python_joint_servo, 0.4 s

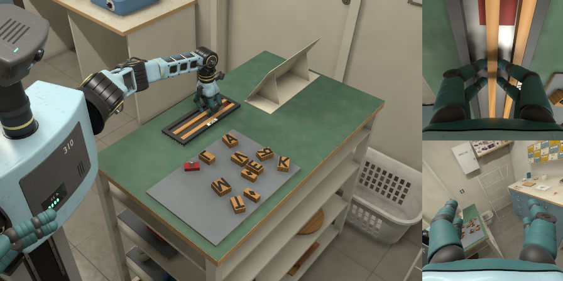R joints 27 53 42 128 -70 82 -71, 367 -274 551, 66 75 -10, 68 -65 -34, 112, tips 19 -66 131, 19 66 131, -19 66 131, -19 -66 131. L joints -39 59 52 52 -111 82 -80, 153 745 21, 5 -3 -100, 93 -36 6, 16, tips 18 16 130, 19 -17 131, -19 -17 131, -19 16 131. Torso joints 781. Base. Camera 659 -486 1032, -28 70 -66, 93 37 0
right.servo_j([0.475, 0.921, 0.727, 2.231, -1.216, 1.432, -1.231])
right.gripper.move(0.112)
right.move_thumb(0.019, -0.066, 0.131)
right.move_index(0.019, 0.066, 0.131)
right.move_middle(-0.019, 0.066, 0.131)
right.move_ring(-0.019, -0.066, 0.131)
left.servo_j([-0.679, 1.029, 0.906, 0.914, -1.929, 1.429, -1.396])
left.gripper.move(0.016)
left.move_thumb(0.018, 0.016, 0.130)
left.move_index(0.019, -0.017, 0.131)
left.move_middle(-0.019, -0.017, 0.131)
left.move_ring(-0.019, 0.016, 0.131)
torso.move(0.781)
base.move(0.000, 0.000, 0.000)

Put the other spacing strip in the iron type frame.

left.servo_j([-0.676, 1.029, 0.903, 0.910, -1.929, 1.428, -1.398])
left.gripper.move(0.023)
left.move_thumb(0.018, 0.018, 0.130)
left.move_index(0.019, -0.022, 0.130)
left.move_middle(-0.019, -0.019, 0.131)
left.move_ring(-0.019, 0.018, 0.131)
